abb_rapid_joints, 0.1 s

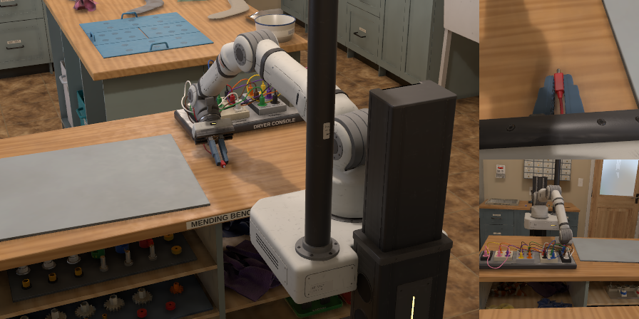R joints -11 71 60 11 103 10, 559 137 15, -82 4 -57, 4 100 0, 11. Torso joints 544. Base. Camera -1238 728 937, 85 -30 -44, -35 -94 -2
MoveAbsJ [-10.7,71.1,60.0,11.1,103.1,10.1], vmax, fine, tool0;
g_MoveTo 11.2;
Set_torso [543.6];
Set_base [0.0,0.0,0.0];

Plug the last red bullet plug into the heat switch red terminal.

MoveAbsJ [-10.7,69.3,61.5,10.7,102.4,9.6], vmax, fine, tool0;
g_MoveTo 0.2;
